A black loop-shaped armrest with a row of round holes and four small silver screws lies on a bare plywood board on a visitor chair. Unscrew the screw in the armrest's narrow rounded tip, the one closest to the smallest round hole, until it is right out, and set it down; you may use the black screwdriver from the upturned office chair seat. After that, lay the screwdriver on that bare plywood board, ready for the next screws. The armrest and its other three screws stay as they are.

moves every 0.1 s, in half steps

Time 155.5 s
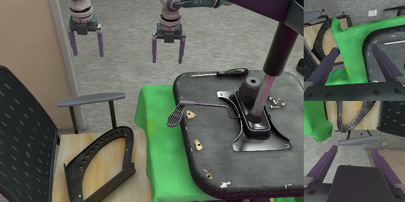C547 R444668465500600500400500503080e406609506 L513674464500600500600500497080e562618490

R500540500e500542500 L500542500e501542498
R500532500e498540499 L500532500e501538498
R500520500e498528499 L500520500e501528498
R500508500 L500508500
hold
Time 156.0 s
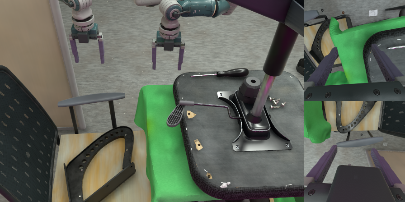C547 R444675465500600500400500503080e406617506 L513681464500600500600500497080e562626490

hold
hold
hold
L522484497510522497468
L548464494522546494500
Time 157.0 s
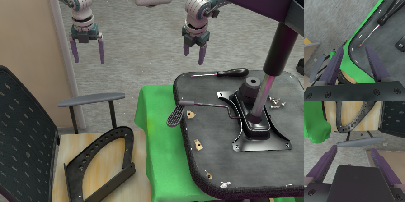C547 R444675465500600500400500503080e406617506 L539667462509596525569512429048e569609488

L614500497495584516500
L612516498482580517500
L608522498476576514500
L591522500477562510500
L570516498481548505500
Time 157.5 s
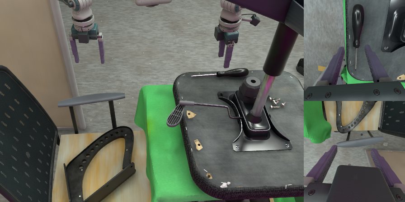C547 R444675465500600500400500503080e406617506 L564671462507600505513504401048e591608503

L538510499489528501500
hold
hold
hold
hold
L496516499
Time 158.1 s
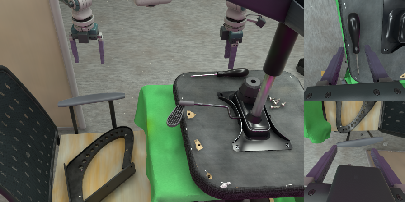C547 R444675465500600500400500503080e406617506 L568671462507600501505500400048e595609507

L492532497
L490548497
L490550497
L493548499
L497540500
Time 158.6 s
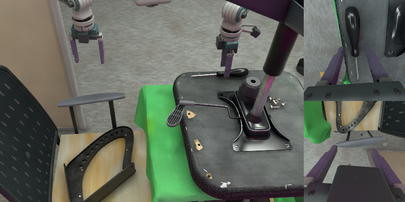C547 R444675465500600500400500503080e406617506 L565682461507600501505501400048e593613505

L501530498
L503522500
L500512500
hold
hold
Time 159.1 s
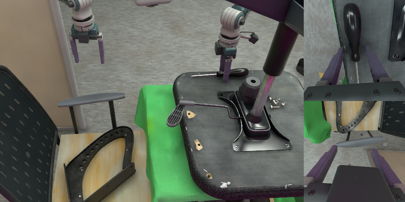C547 R444675465500600500400500503080e406617506 L566687461507600501505500400048e593615505

hold
L501500498499500502460
L501500498499500502460
L500500500500500500460
L500500500500500500460
L500500500500500500467
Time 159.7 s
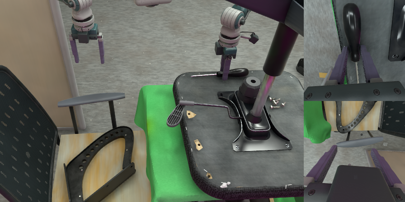C547 R444675465500600500400500503080e406617506 L566686461507600500505500400024e593615505

hold
hold
hold
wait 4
R513490513500492500480 L500482500
R526476525500484500500 L496462495497502498500
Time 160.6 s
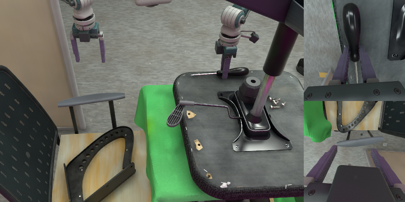C547 R445674467500600500400500500080e406617506 L566684461507600500505500400021e593614505

R540464536500476500500 L485448473485514491500
R547460541500472500500 L471446452471526485500
R549458545501470498500 L459448433460536477500
R552456548503470500500 L452450422455544470500
R552456548503470500500e521478476 L442454418452548468500
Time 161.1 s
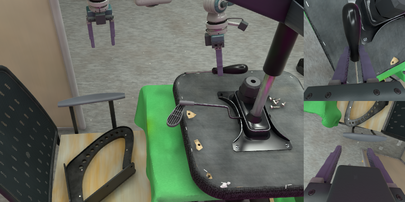C547 R457663478500600499403500476060e408615503 L557672447520593469475474407021e589611501

R550458544502472501500e520466475 L436458423453550469500
R541464539501476498500e522468479 L425466434454556477500
R531472529501482498500e514474485 L412476450458562485500
R519484517501488498500e509486492 L408488469464564495500
Re502492497 L409498483468560503500
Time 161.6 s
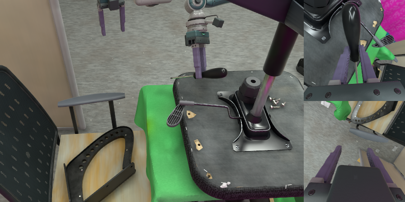C547 R465656485500600499408500460060e412608499 L537665433507572431432452444021e583612496

L415504495470558510500
L418506505471556511500
L418504508467552510500
L417506509463550509500
L417506516462550506500
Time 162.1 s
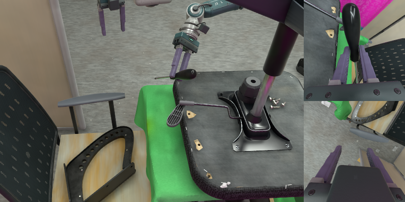C547 R465656485500600500408500460060e412608499 L516666434468548419421438494021e586620500

L416504524460552502500
L412504536457554497500
L411504547456554491500e484540508
L411504563457554487500e482532504
L413502574459554484500
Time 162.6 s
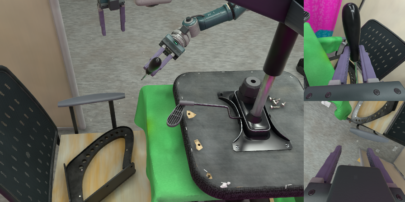C547 R465656485500600500408500460060e412608499 L494667445434524429428452551021e583629502

L415502581458552483500
L418500580454550485500
L416500582449548491500
R501500498 L422498581447542497500e465536503
R508498483e511488493 L433496570452534501500
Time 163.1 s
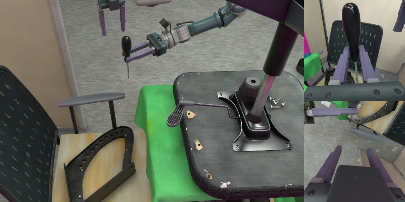C547 R465657485500600500408500460060e412608499 L473667465412507453453488587021e576638503

R514494465 L448496554462524501500
R520490447 L472498529479514501500
R524490443 L490498513492506501500
R523490447
R517492458
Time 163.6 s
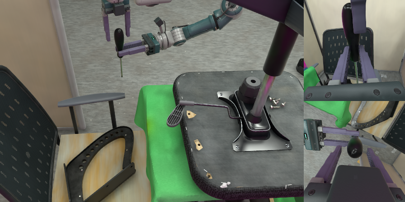C547 R470654473500600500408500460060e419605494 L468666470408500461461500592021e571639502

R508496476
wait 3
R500500500500500500460
R500500500500500500460
R500500500500500500460
hold
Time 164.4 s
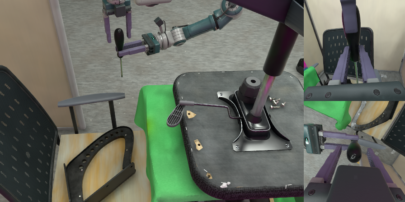C547 R471654471500600500408500460060e421605493 L468666470408500461461500592021e571639502

hold
R500500500500500500460
R500500500500500500460
R500500500500500500466
hold
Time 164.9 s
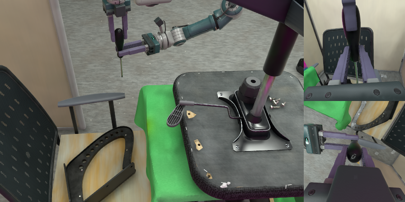C547 R471654471500600500408500460032e421605493 L468666470408500461461500592021e571639502

hold
hold
hold
L500500500500500500519
hold
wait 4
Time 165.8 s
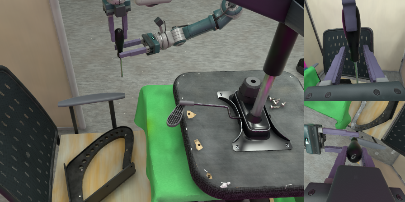C547 R471654471500600500408500460032e421605493 L468666470408500461461500592040e571639502

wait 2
L506500502
L517500508
L530500513
L541500516
L552494518499498502500
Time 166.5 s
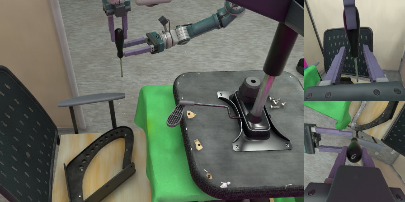C547 R471654471500600500408500460032e421605493 L474666472408500461461500592040e576638503

L562486518498496503500
R500514500500498500500 L563480516498494503500
R501540498500492500500 L556482513
R500570497500484500500 L537488508
R499592494500478500500 L518494503
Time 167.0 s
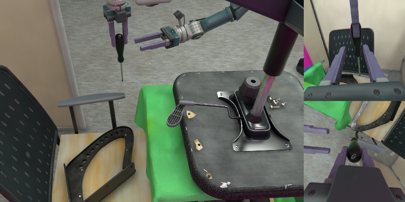C547 R471661470500600500410500456032e421609493 L487663476409499458458500591040e587633509

R496606495500474500500
R498610496500474500500
R501610496498474499500
R501608496497474500500
R501608496497474500500
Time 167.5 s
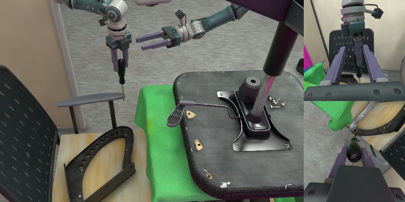C547 R471688469500600501422500437032e422622496 L488663476409499458458500591040e588633510

R500608497500474500500e521542506
R500608497500474500500e524540506
R501608496498474499500e529544508
R501606496498474499500e537546511
R501608496498474499500e544546511
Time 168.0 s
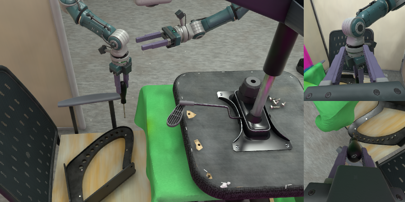C547 R471715469500600501438501421032e429633498 L488663476409498458458500591040e588633510

R500600497497476500500
R500580497497482500500 L500500500
R500550497500488500500
R500524497500494500500
hold
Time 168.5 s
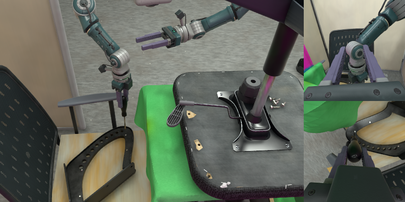C547 R471733468500600501450501413032e439641500 L488663476409498458458500591040e588633510

hold
hold
R501518498500524500500
R501536498500546500500
R501542498500550500500
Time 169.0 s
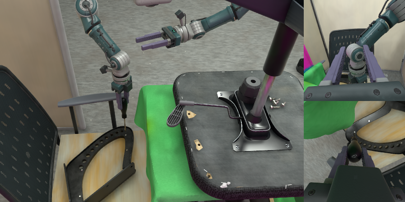C547 R471736468500600501438501422032e442643501 L488663476409498458458500591040e588633510

R500534497500538500500
R500524497500522500500
R500514500
R500508500
R500506500
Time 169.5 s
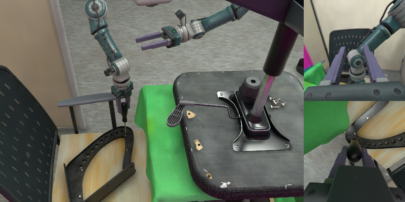C547 R471742468500600501425501434032e449645503 L488663476409498458458500591040e588633510

R500506500
R500506500497500500500
hold
hold
hold
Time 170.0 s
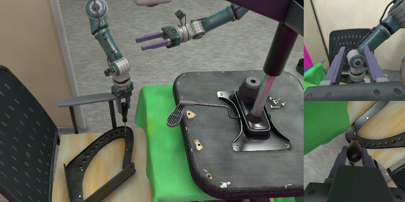C547 R471742468500600501425501434032e449645503 L488663476409498458458500591040e588633510

R498502499497486500500
R498496499497470500500
R498496499498456499500
R498496499500452500500
R498500499500464500500
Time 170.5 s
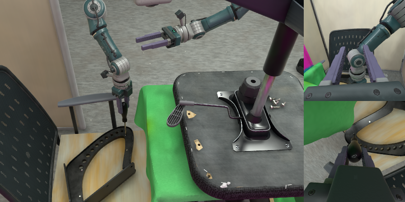C547 R471741468500600500444500417032e447645503 L488663476409498458458500591040e588633510

R500502500500480500500
R500502500500498500500
R502502501500510500500
R502500501500504500500
R500500500500494500500
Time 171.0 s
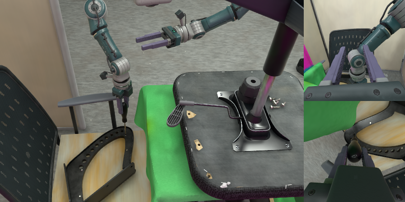C547 R471741468500600500448500415032e448645503 L488663476409498458458500591040e588633510

R498500499500496500500
R498500499500506500500
R501500498500502500500
R501500498500494500500
R501502498500498500500
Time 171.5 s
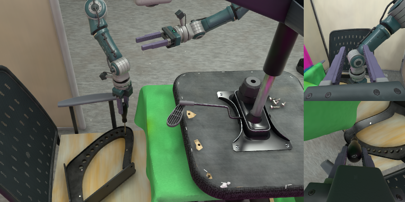C547 R471742468500600500450500413032e448645503 L488663476409498458458500591040e588633510

R503502500500508500500
R502504501
R499504502498498499500
hold
hold
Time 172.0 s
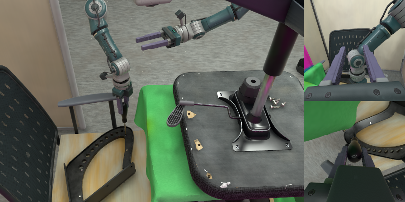C547 R471742468500600500449500414032e448645503 L488663476409498458458500591040e588633510

hold
R502502501
R502500501
R500500503500496500500
R500500503500494500500
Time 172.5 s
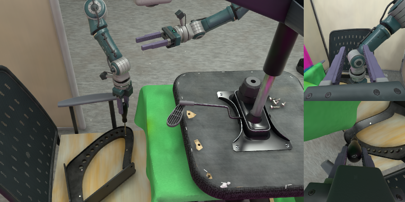C547 R471742468500600500450500414032e448645503 L488663476409498458458500591040e588633510

R499500502500502500500
R497500500500512500500
R497500498500506500500
R500500497500492500500
hold
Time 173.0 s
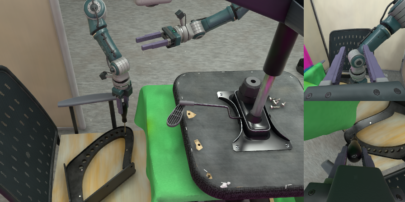C547 R470742468500600500449500414032e447645503 L488663476409498458458500591040e588633510

R503500500500498500500
R503502502500508500500
R500502503500512500500
R499502502500500500500
R497502500501486498500
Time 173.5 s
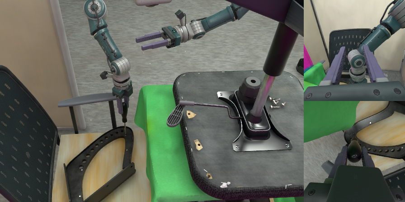C547 R471742468500600500448500415032e448646503 L488663476409498458458500591040e588633510

R498502499500492500500
R501502498500506500500
R503502500500510500500
R504502501
R502502504500494500500
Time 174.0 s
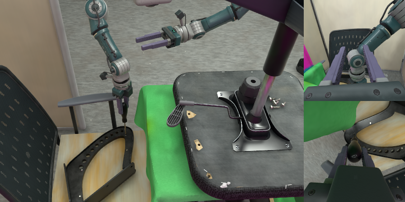C547 R471742467500600500448500415032e449646503 L488663476409498458458500591040e588633510

R501502506500488500500
R498502503500498500500
R496502502500512500500
R496502499500510500500
R500502497500498500500
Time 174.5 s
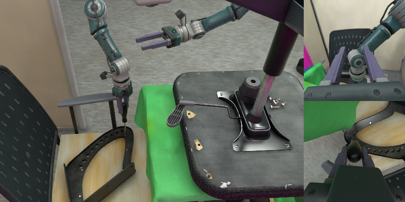C547 R471742468500600500447500415032e448646504 L488663476409498458458500591040e588633510

R501504498
R502504501
hold
hold
hold
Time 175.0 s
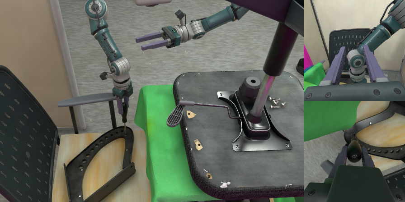C547 R471742468500600500449500414032e449646504 L488663476409498458458500591040e588633510

R500502503
R500500503
R499498504500494500500
R499498502500492500500
R498500499500504500500e501494496
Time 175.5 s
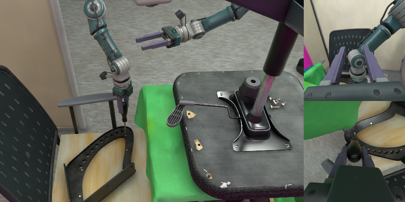C547 R471741468500600500452500412032e447646504 L488663476409498458458500591040e588633510

R498500496500518500500
R501500496500508500500
R503500500500488500500
R503500502
R500500503500498500500
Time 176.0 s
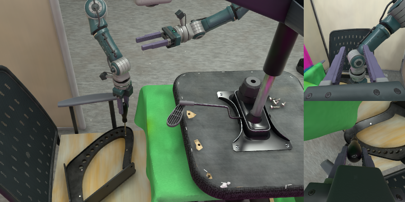C547 R471742468500600500452500413032e448645503 L488663476409498458458500591040e588633510

R499500502500512500500
R499502502500514500500
R498500499500498500500
R497500498500482500500
R500500497500492500500
